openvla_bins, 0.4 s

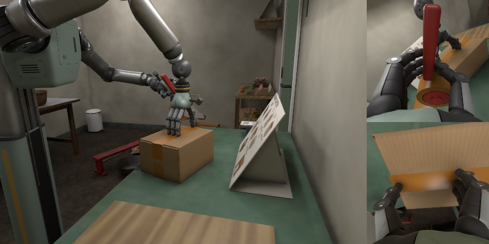R 1 23 975, 3 97 25, -59 22 -78, 110, tips 0 -65 145, 23 63 147, 0 63 146, -23 63 147. L -45 -152 1141, 45 24 -86, -70 70 -17, 16, tips 0 19 144, 23 -15 147, 0 -15 147, -23 -14 146. Base. Camera 427, -3 -96 -26

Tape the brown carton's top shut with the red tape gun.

128 128 127 128 128 128 222 128 128 128 128 128 127 128 128 128 128 128 128 63 109 61 114 138 168 2 128 128 128 128 128 128 128 128 128 128 128 128 128 128 128
